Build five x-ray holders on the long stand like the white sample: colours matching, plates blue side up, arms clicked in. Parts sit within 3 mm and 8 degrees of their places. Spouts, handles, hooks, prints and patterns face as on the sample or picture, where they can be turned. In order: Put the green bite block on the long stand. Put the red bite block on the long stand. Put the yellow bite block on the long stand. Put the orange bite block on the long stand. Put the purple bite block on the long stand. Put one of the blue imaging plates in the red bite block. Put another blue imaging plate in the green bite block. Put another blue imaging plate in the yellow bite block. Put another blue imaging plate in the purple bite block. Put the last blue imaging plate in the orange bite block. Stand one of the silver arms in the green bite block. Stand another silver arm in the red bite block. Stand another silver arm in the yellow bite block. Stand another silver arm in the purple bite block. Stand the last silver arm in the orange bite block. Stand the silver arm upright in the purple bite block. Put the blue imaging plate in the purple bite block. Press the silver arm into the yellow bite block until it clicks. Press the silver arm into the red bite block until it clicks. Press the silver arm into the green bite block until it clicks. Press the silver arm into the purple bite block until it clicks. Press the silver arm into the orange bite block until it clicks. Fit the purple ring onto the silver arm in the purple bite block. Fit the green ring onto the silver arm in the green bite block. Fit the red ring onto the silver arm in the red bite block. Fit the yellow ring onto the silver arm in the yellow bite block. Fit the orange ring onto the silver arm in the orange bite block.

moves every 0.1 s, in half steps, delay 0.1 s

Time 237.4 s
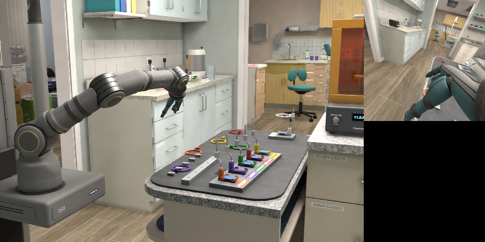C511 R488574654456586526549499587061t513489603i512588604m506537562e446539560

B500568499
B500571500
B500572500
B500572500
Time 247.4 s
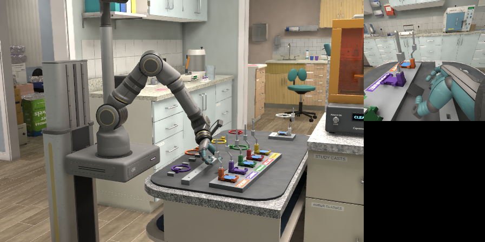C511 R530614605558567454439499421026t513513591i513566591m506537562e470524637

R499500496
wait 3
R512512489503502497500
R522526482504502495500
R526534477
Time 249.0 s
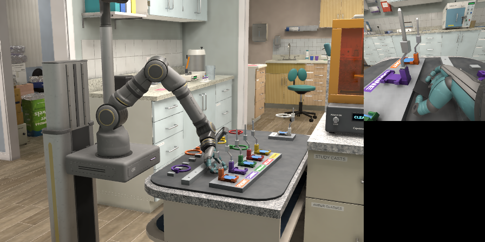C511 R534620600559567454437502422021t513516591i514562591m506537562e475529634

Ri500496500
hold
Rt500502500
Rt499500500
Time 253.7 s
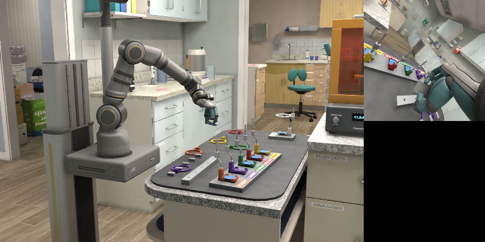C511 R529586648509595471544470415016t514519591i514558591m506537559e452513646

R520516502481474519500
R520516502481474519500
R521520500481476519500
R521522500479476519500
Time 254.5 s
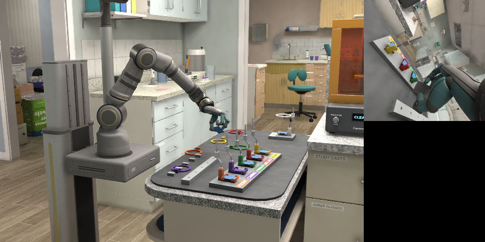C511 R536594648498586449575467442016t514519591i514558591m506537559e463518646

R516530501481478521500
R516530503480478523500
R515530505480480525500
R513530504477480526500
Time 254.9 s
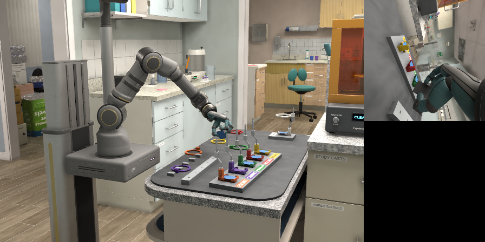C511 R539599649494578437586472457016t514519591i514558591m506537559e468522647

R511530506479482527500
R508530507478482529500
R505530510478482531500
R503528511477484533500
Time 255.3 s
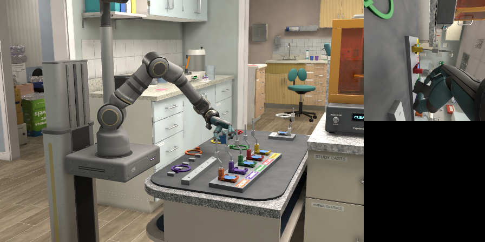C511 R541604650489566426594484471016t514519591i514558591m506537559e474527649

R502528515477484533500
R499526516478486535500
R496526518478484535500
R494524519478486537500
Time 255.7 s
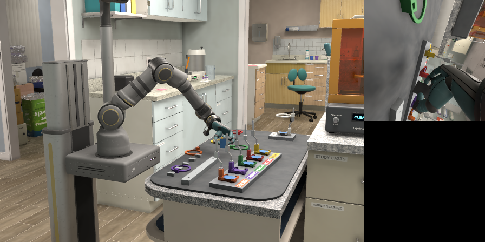C511 R541608652484554417598499480016t514519591i514558591m506537559e478531652

R494524519478486535500
R492522518480486536500
R493516515485488529500
R494512511490492520500
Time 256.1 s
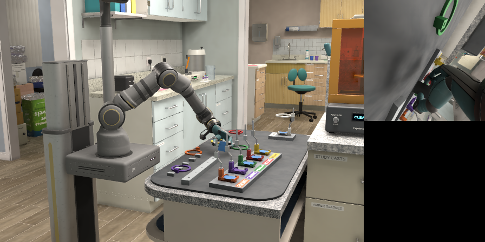C511 R539613656481537409597521488016t514519591i514558591m506537559e482537656

R496506505493496510500
R497502501
hold
hold
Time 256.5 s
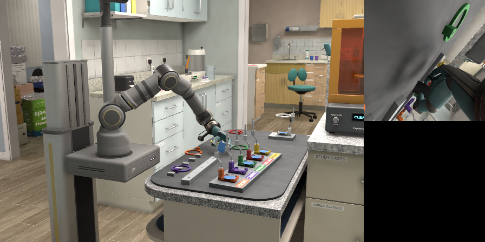C511 R539613657481533407596525489016t514519591i514558591m506537559e482539657

R497500501498498506500
R496502505496494511500
R496504507493492515500
R493504508493492517500
R493504508491492516500
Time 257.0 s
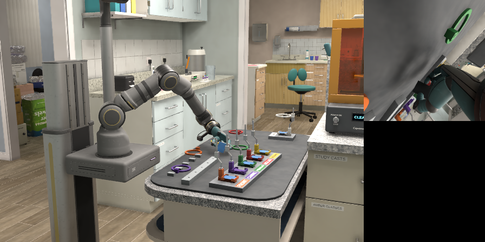C511 R538614658482529406595531492016t514519591i514558591m506537559e483540658

R493506508491492516500
R496510505
R497512501498498506500
hold
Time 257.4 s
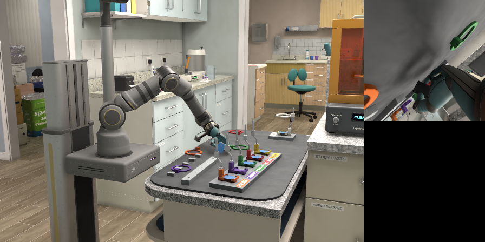C511 R537615660484523404592539494016t514519591i514558591m506537559e483541659

hold
hold
hold
Ri500499500
Rt500499500i500501500
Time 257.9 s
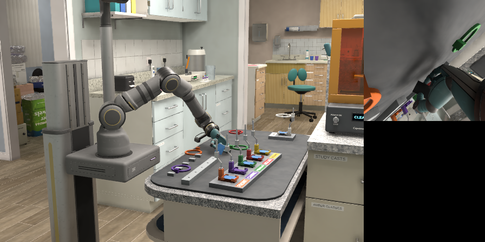C511 R537616660484523404592539494016t514519591i514558591m506537559e484541659

R501500498t500498500i500502500
Rt500497500i500503500
Rt499494500i499507500m500500501
Rt499492501i499510500m500500502
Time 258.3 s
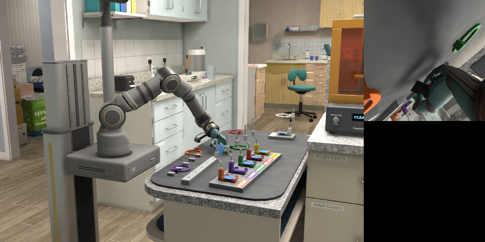C511 R537616660484523404592539494020t513516591i514561592m506537559e484542659

Rt498493500m500500503
Rt499496500
hold
Rt501500500
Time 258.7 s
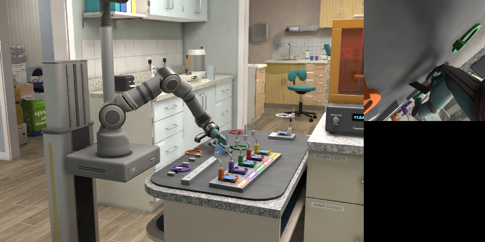C511 R537616660484523404592539494031t512509591i513569591m506537562e484542659

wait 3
R499498497
R499490497503502497500
R501482498508504494500
R501476498513504493500
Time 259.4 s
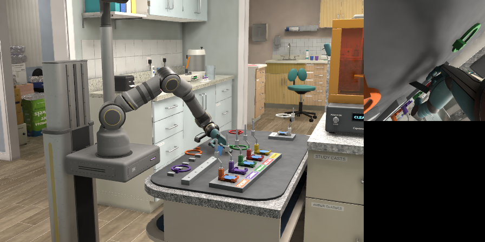C511 R537615659484524404592538494031t513509591i513569591m506537562e483540658

R501474498513504493500
R499474497513504493500
R501472498513506492500
R501472498515506492500
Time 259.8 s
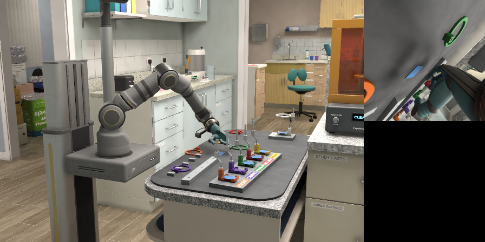C511 R537611659482532407594535494031t513509591i513569591m506537562e481536656

R501472498515506492500
R499474496513504492500
R499474496513504492500
R499476497513504493500
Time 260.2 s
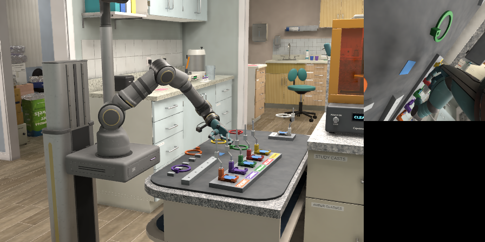C511 R537606660481541411595530494031t513509591i513569591m506537562e478532653

R501478498512504495500
R501486498
hold
R499498497
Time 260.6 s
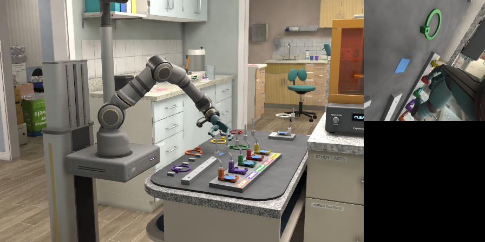C511 R538603660481547414596528494031t513509591i513569591m506537562e476530652

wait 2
R498496499506504494500t500502500i500499500
R495492503512510489500i500497499m500500499
R490488505521516481500t500501499i500498500m499500500
R487484507526518477500t500499500
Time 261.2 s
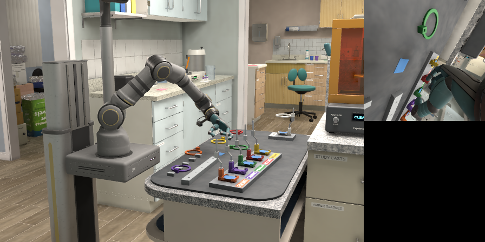C511 R537603660480550416596525492029t513510591i513568591m506537562e475529652

R485484508529520474500t500504499i500496500m500500499
R485484508532520472500t500502500i500499500m500500501
R484486510532520470500
R484486510531518470500m500500501
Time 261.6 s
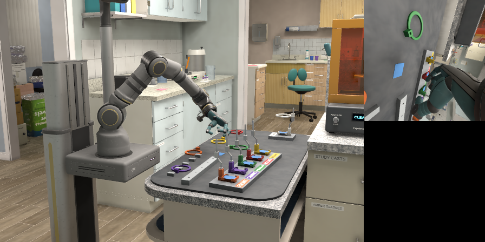C511 R534601662481569431598510483025t513513591i513565591m505537562e469523649

R486488510531516470500
R488490511531514470500
R491494510531514470500
R490498512532512470500
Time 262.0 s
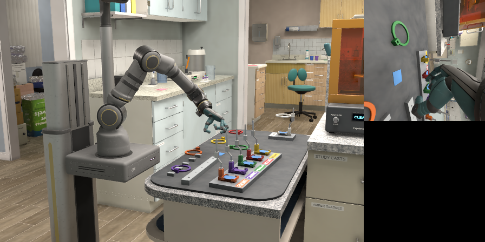C511 R532599665489584447596495474026t513513591i513566591m505537563e462518648

R492502512532510470500
R494504513532508470500
R498508512532506472500
R502512513534504473500
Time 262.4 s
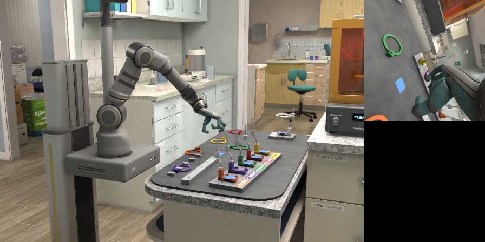C511 R531600668503594465592484466026t513513591i513566591m505537563e456515647

R505518510533504475500
R508522509535502475500
R510528507536502478500
R513532504540500481500
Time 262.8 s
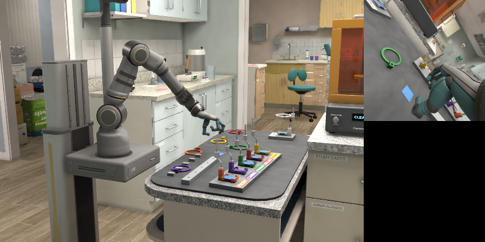C511 R533604671518597485589477460026t513513591i513566591m505537563e454514647

R517534499541500484500
R517536493543500489500
R517534486544500493500
R514532477545500497500
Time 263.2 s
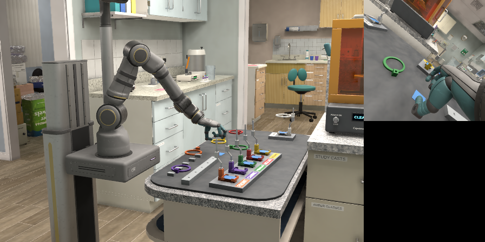C511 R536610672527596510586480454026t513513591i513566591m505537563e456515644

R512526468544502501500
R508522461542504505500
R505514464534504506500
R503508471523502505500
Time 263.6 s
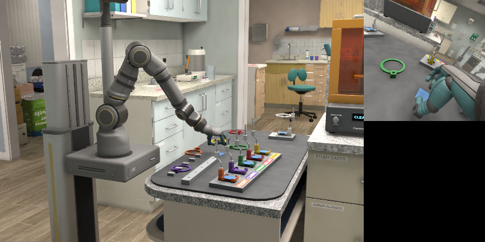C511 R538615667527590535586494449026t513513591i513566591m505537563e457516638

R501504484513502504500
hold
hold
hold
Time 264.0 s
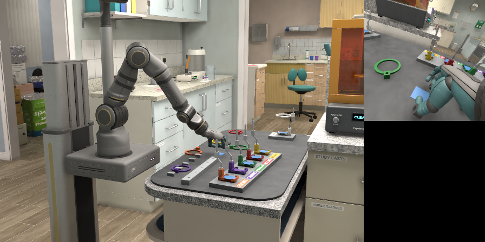C511 R538616665525587542585501448026t513513591i513566591m505537563e457516636

R500514500
R500530500499498497500
R500538500e536524472
R501532498
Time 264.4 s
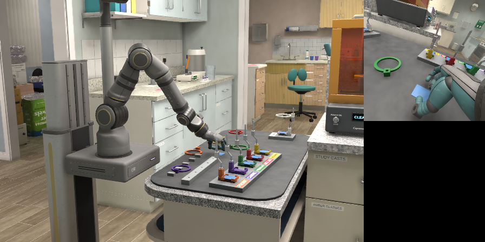C511 R538620665525587541586500449026t513513591i513566591m505537563e461518633

R501518498
hold
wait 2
Rt500505500i500495500
hold
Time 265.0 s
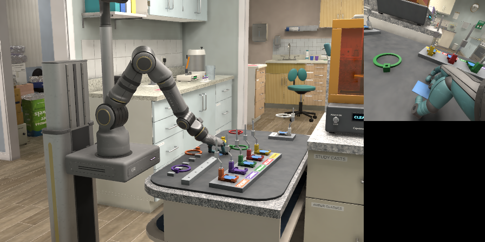C511 R538622665526587542586499449026t513513590i513566591m505537563e463520632

hold
R501502498t500503500i500496500
hold
Rt500501500
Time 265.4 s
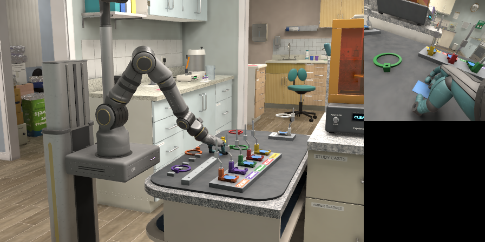C511 R538622665526587542586499449020t514516590i514560591m505537563e463520632

Ri500498500m500500499
Rt500503500i501496499m500500497
Rt500504500i501495499
Rt499504499m500500497
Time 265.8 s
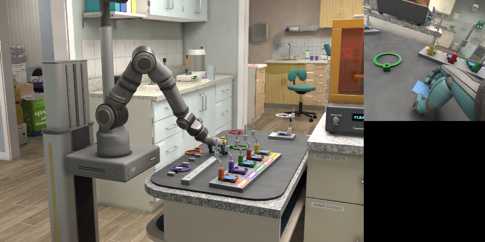C511 R538622665526587542586499449017t515517590i515556591m505537560e463520631

Rt499504499i500496499m500500497
Rt499504499
Rm500500497
Rt499502499i500497499
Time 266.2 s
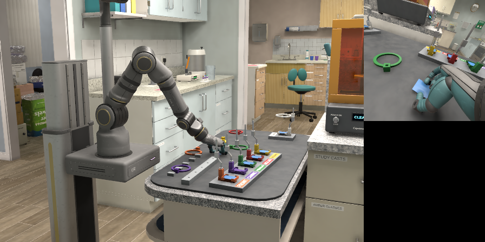C511 R538622665526587542586499449014t515519590i514556591m505537557e463520631

R501496498t499500500i500498500
R501490498m500500501
R501482498m500500502
R501478498i500498499m500500503
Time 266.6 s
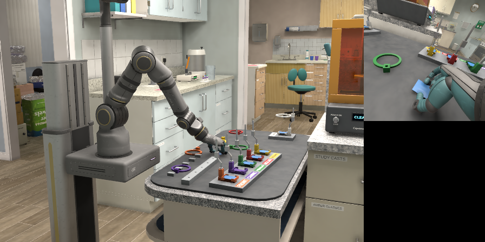C511 R538621665526587541586499449015t514519591i514556592m505537557e462519632

R501480498t499500499i500499499
Rm500500502
Rm500500502
hold
